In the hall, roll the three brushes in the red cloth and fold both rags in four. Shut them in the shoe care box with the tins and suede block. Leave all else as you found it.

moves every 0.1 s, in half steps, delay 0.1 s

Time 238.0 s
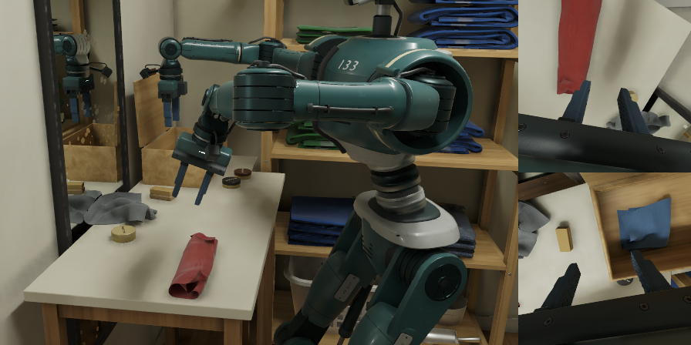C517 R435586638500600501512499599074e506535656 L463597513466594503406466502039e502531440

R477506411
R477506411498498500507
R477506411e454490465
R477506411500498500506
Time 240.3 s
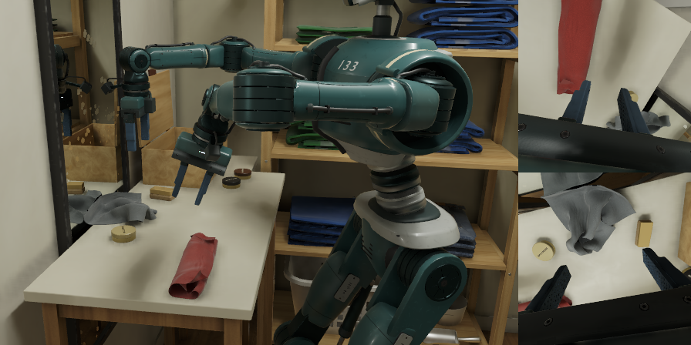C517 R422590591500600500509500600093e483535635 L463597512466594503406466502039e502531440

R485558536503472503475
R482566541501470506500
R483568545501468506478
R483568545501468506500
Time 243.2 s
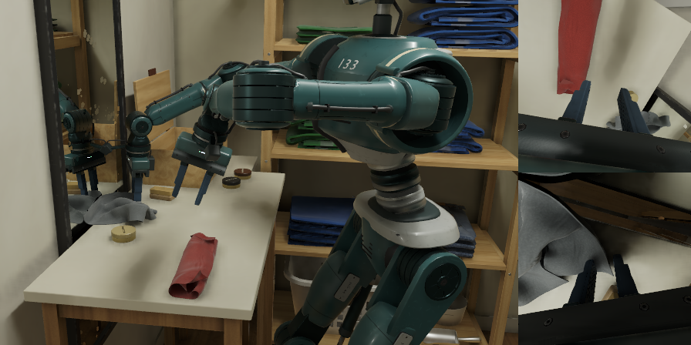C517 R414633611491600501465496594016e483550635 L463597513466594503406466502039e502531440

hold
hold
hold
hold
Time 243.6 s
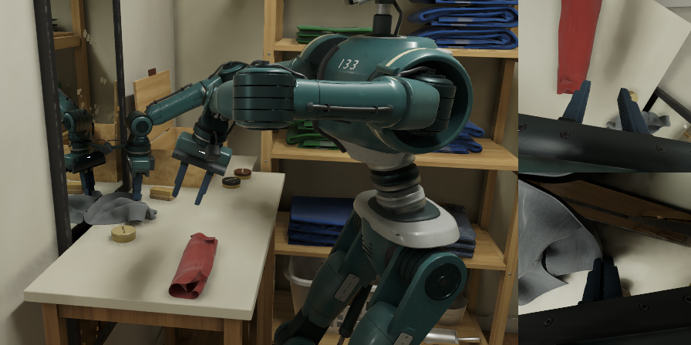C517 R414633611491600501465496594002e483550635 L463597513466594503406466502039e502531440

hold
R500492500500498502500
R502482498500496502500
R501466496502492502500
R503454493503488503500
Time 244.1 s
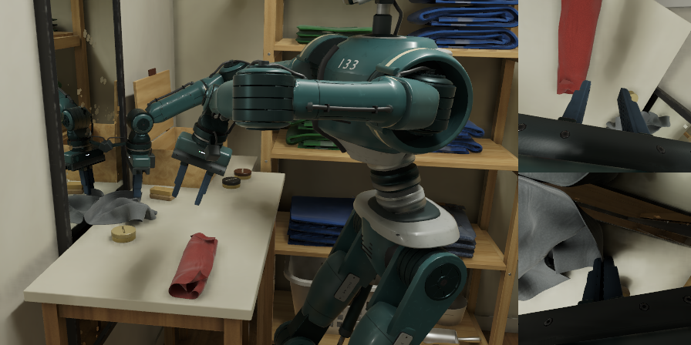C517 R415630610490599502462495592002e484549636 L463597513466594503406466502039e502531440

R504446491501486506500
R506442491503484505500
R508440490503480505500
R512440489505478505500
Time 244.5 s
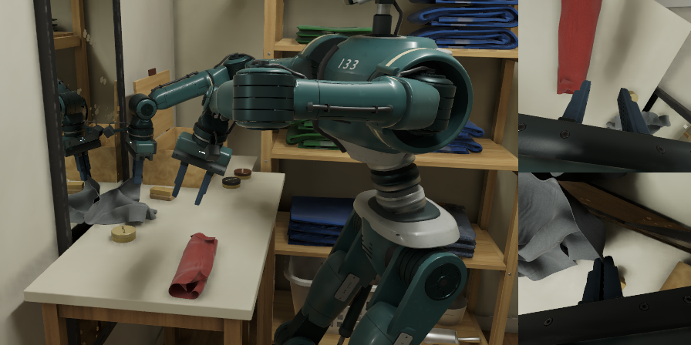C517 R416618608485599502452491587002e487544641 L463597513466594503406466502039e502531440

R518442488506478507500e517472521
R519442486506476507500
R521444485508474507500
R519444486508474507500
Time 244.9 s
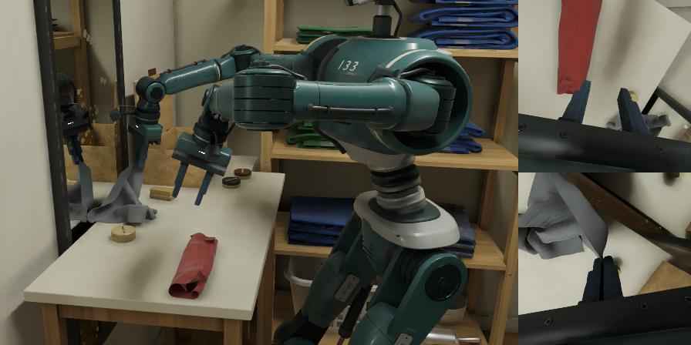C517 R420605605480598503438484577002e491539645 L463597513466594504406466502039e502531440

R521444485508474507500
R521444485506474507500
R521444485506474507500
R519444486508476507500
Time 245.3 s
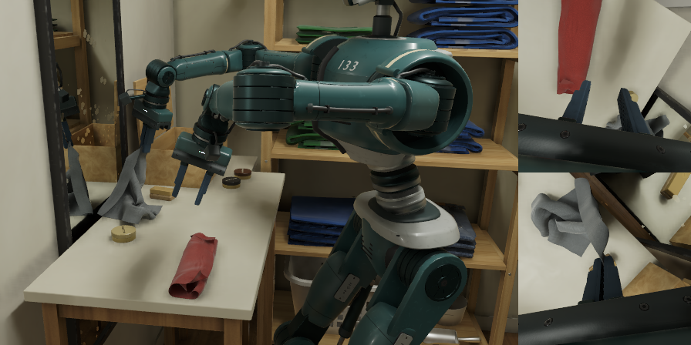C517 R425593602474596504426477563002e495536648 L463597513466594503406466502039e502531440

R522444487508476509500
R526448488508476507500
R531448491508478507500
R534450495508480507500
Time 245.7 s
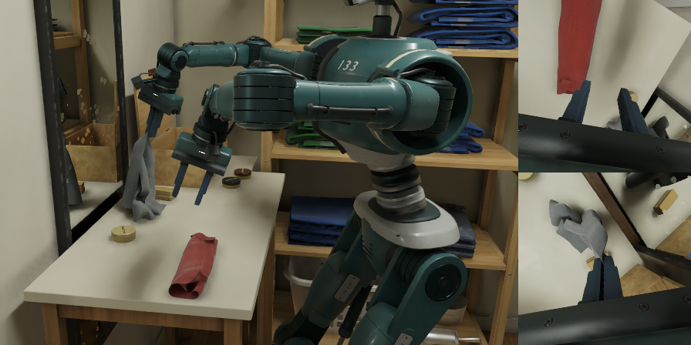C517 R430582599468595504418470548002e499534651 L463597513466594503406466502039e502531440

R536450498508480509500
R536452498510480508500
R536452498509482506500
R536452498509482506500
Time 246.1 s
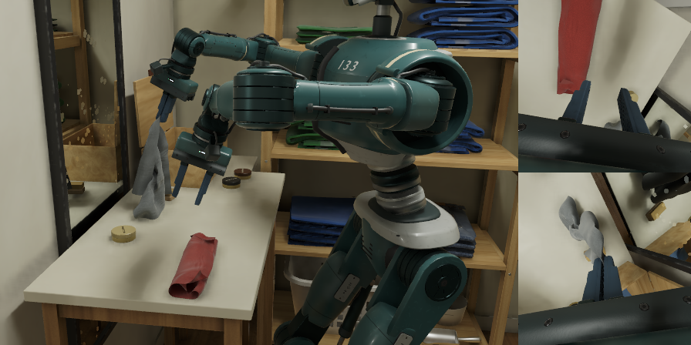C517 R438572599461592505414462534002e504533654 L463597513466594503406466502039e502531440

R538452498509482506500
R538452498510480508500
R537450500508482509500
R537452502508484507500
